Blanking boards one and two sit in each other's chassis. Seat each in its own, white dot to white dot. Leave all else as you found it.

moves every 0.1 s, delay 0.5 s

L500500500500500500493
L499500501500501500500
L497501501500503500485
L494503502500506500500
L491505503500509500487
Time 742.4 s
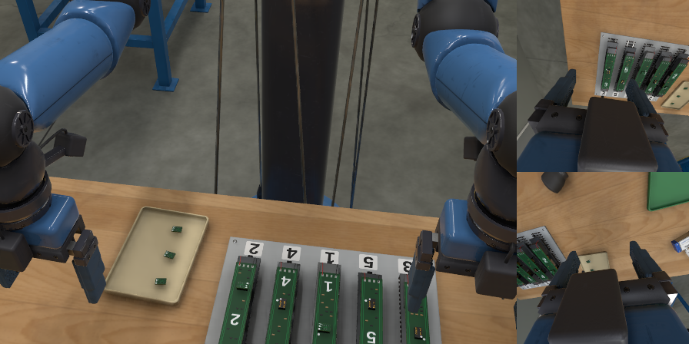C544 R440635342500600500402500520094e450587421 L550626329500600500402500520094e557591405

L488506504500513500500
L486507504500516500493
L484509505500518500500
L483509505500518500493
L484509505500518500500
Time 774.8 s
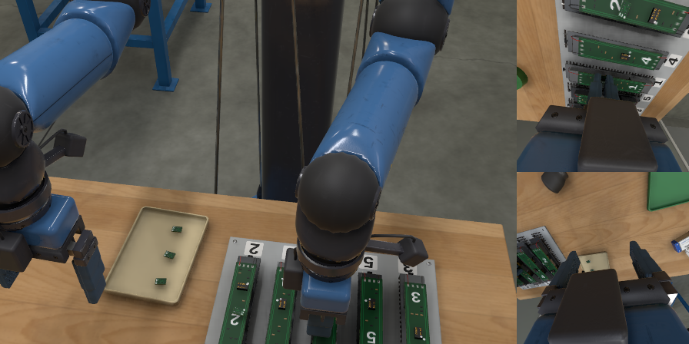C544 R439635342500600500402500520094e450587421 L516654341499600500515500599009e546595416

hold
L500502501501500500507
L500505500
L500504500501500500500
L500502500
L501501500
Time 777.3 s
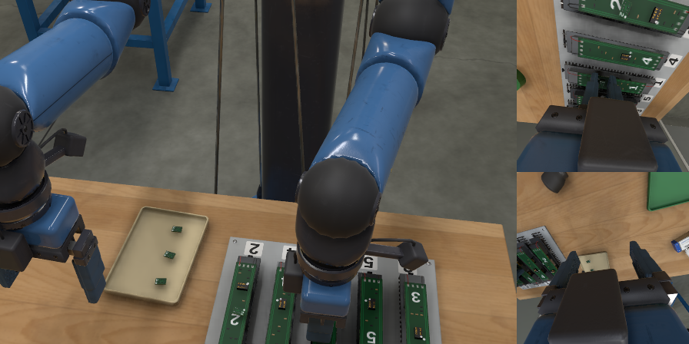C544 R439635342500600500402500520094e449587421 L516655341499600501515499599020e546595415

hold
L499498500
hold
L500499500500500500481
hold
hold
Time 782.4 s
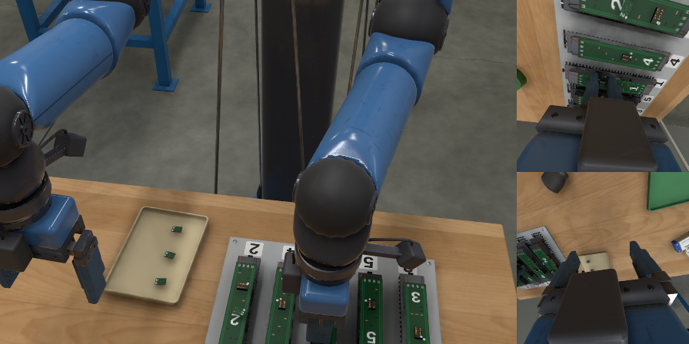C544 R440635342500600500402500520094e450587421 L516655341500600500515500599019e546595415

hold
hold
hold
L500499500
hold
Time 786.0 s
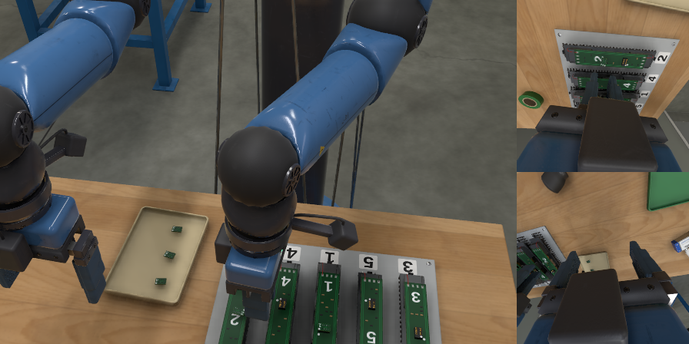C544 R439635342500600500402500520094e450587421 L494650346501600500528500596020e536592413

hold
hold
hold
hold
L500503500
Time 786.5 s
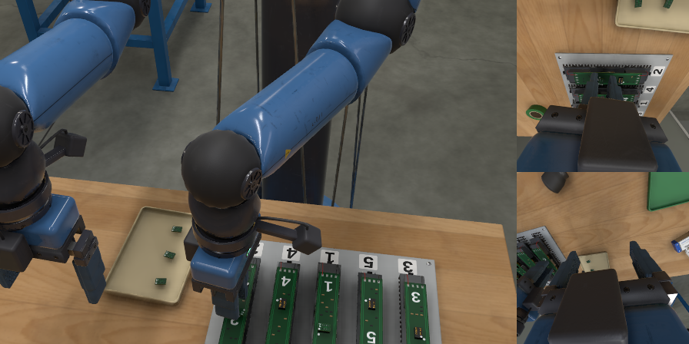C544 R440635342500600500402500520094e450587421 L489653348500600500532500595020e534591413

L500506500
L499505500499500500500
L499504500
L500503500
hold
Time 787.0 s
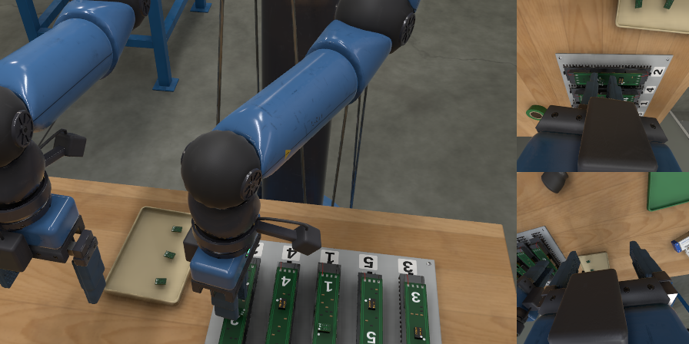C544 R439635342500600500402500520094e450587421 L489653347500600500532500595020e534591413

L501500500
L500500500500500500480
L500500500
hold
hold
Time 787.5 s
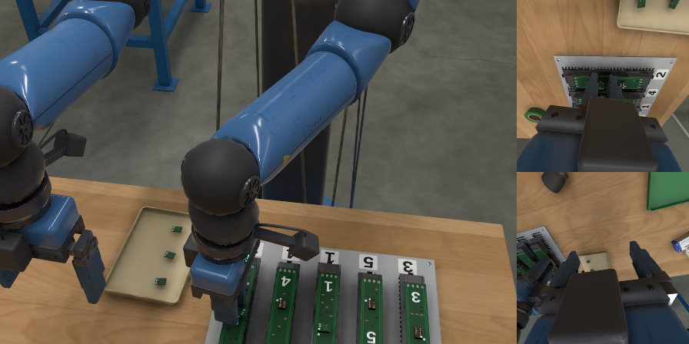C544 R439635342500600500402500520094e450587421 L489655347500600499532500595020e534591413

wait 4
L500497501
L500495501
L500493500
L500493500
L500495500
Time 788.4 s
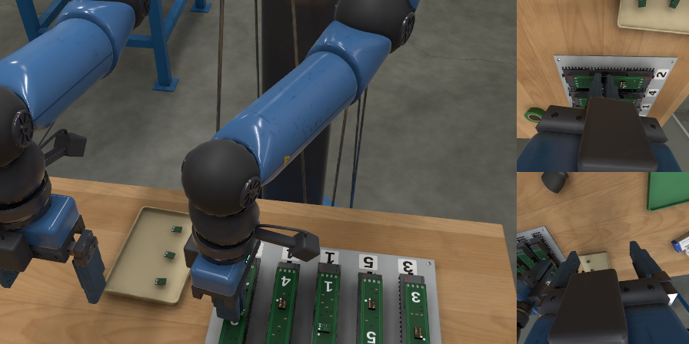C544 R440635342500600500402500520094e450587421 L489655347500600500532500595009e534591413

hold
hold
L500498501500499500500
L501495504500497500500
L501495510500495500500
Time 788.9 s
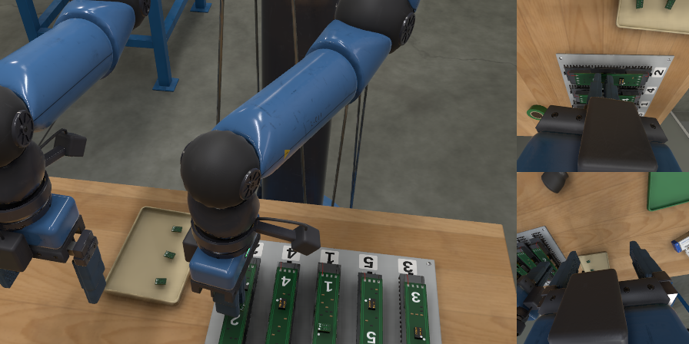C544 R440635342500600500402500520094e450587421 L489652347500600499532501595009e534591413

L501497515500493499500
L502500518501492499500
L502502517500492500500
L502504512500494500500
L501505505500496499500
hold
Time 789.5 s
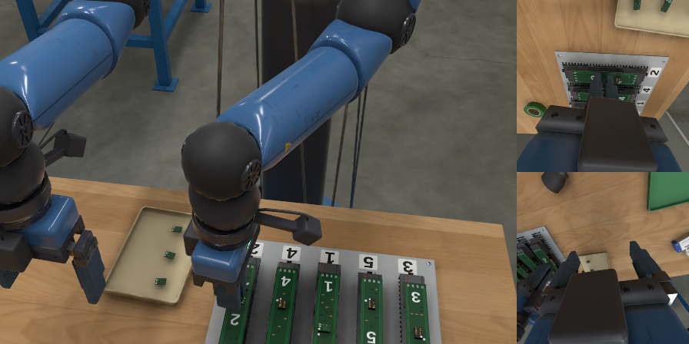C544 R439635342500600500402500520094e450587421 L489651350500600499526501597009e535593417

L500501500
hold
hold
hold
hold
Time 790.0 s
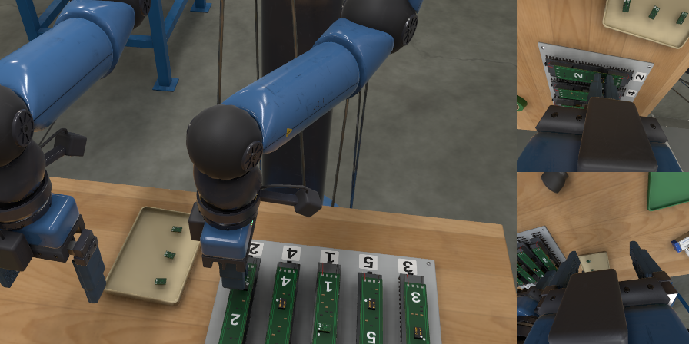C544 R440635342500600500402500520094e450587421 L490653357502600500515500599009e537595421

hold
L500501500501500501507
L499503501
hold
L500502500
hold
L500501500
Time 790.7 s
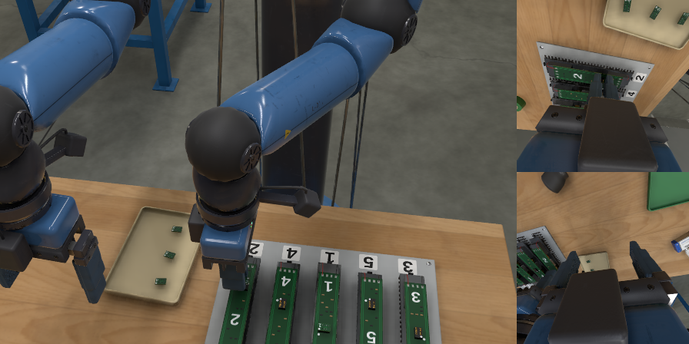C544 R440635342500600500402500520094e450587421 L490653357501600500515500599009e537595420

L500501500
L500501501
L500501501
L500502500
hold
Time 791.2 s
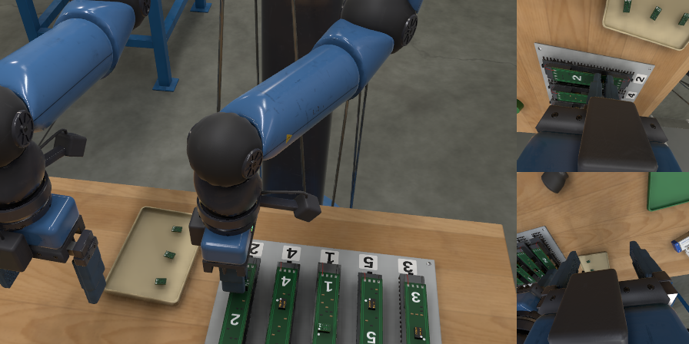C544 R440635342500600500402500520094e450587421 L490654357501600501515499599010e537595420

hold
hold
L500499501500500500510
hold
hold
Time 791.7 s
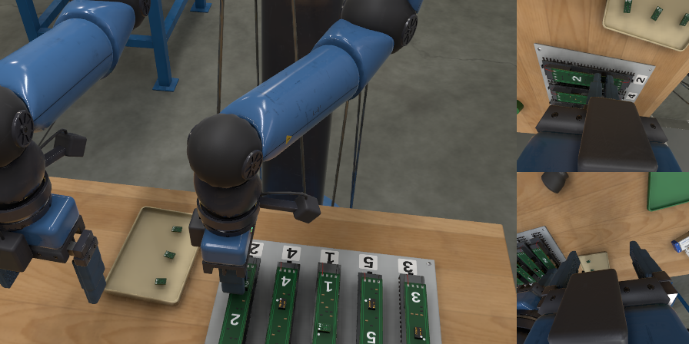C544 R440635342500600500402500520094e450587421 L490655357501600501515499599010e537595420

hold
hold
L500500500
hold
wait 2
L500497500
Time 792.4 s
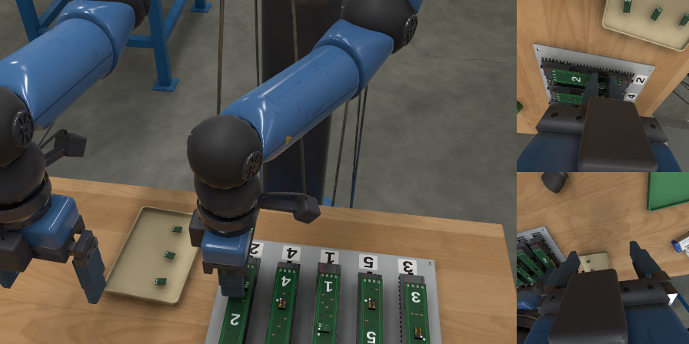C544 R440635342500600500402500520094e450587421 L490655357501600501515499599020e537595420

L500495500500500501500
L500496500499500501500
hold
L500499500
L500499500500500500481
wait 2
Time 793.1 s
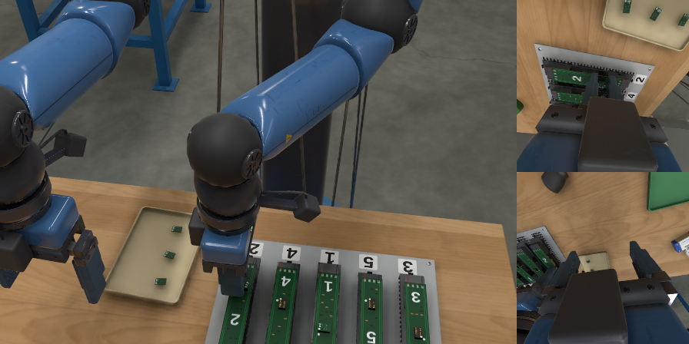C544 R439635342500600500402500520094e450587421 L490654357500600500515500599020e537595421

hold
hold
hold
L500500500
L500501500
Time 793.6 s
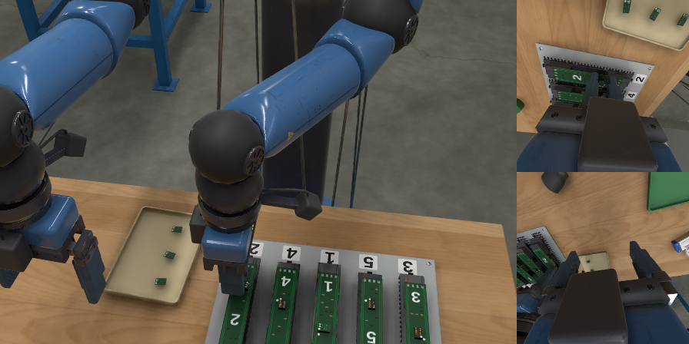C544 R439635342500600500402500520094e450587421 L490654357500600500515500599006e537596421

L500503500
L500505500
L500506500
L500510500
L500514500
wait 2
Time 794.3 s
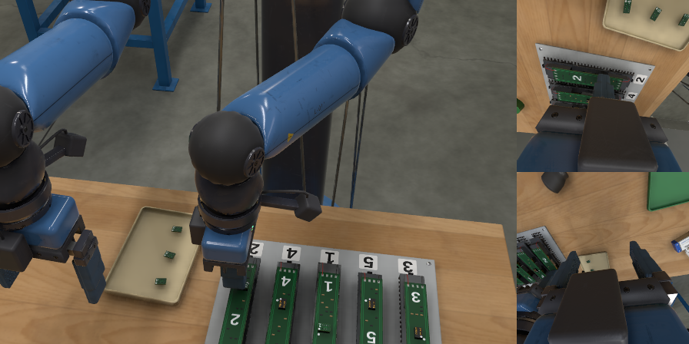C544 R440635342500600500402500520094e450587421 L490654356500600500515500599000e537595421

L501509500501500501500
L501504501
L500500501
L500497500
L500496500
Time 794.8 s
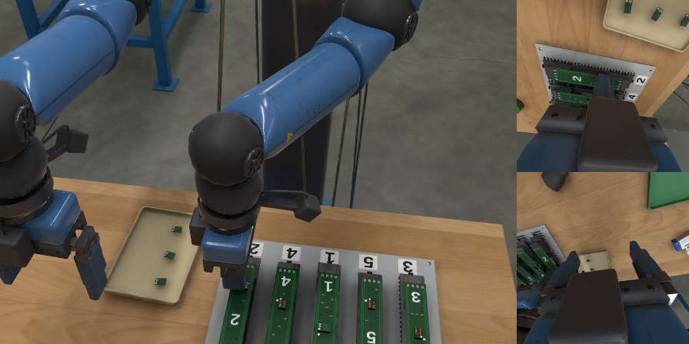C544 R440634343500600500402500520094e450587421 L490655356500600499515501599000e537595420

hold
hold
hold
L500500500500500500519
hold
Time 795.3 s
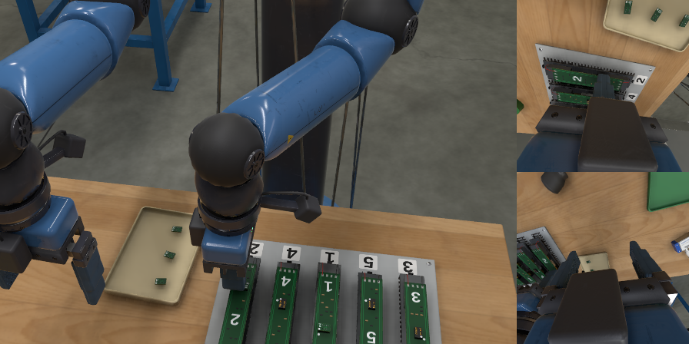C544 R439635342500600500402500520094e449587421 L489654356500600500515500599000e537596421

hold
hold
hold
hold
hold
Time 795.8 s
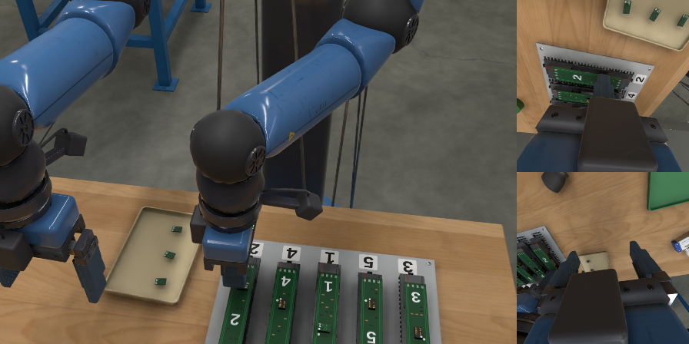C544 R440635342500600500402500520094e450587421 L490654356499600500515500599000e538596421

L500502500
L500504500500500499500
L500504501
L500503501
hold
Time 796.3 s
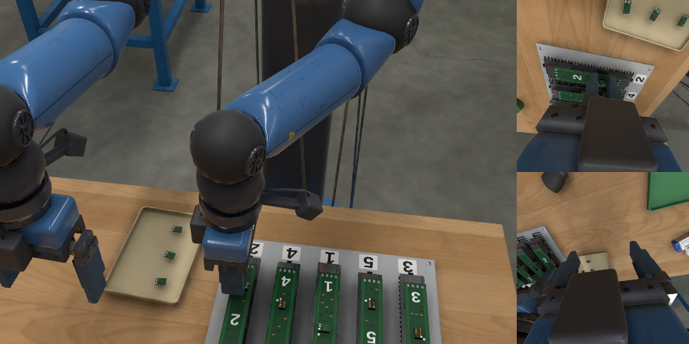C544 R440635342500600500402500520094e450587421 L490654357499600500515500599019e538596421

hold
L501500500500500500490
hold
L500500500
hold
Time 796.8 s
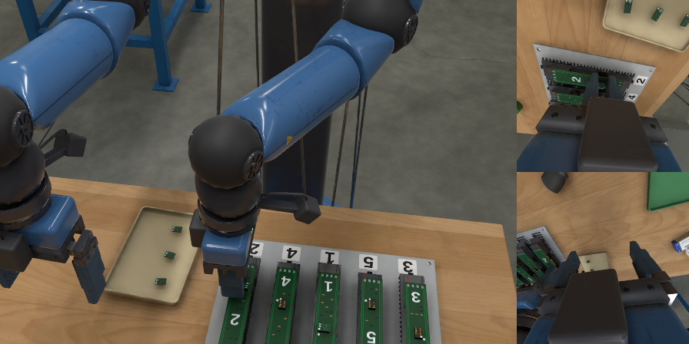C544 R439635342500600500402500520094e450587421 L490655357500600500515500599019e537595421

hold
L500500501500500500497
hold
hold
L500499501
hold
